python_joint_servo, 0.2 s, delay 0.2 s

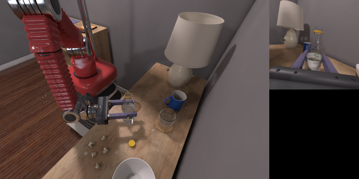R joints 46 40 128 93 87 12, 512 -121 106, 76 65 -4, 65 -76 0, 61. Camera 695 -408 577, -37 60 -71, 83 55 2
arm.servo_j([0.808, 0.691, 2.233, 1.622, 1.522, 0.217])
arm.gripper.move(0.061)

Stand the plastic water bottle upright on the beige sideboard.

arm.gripper.move(0.085)
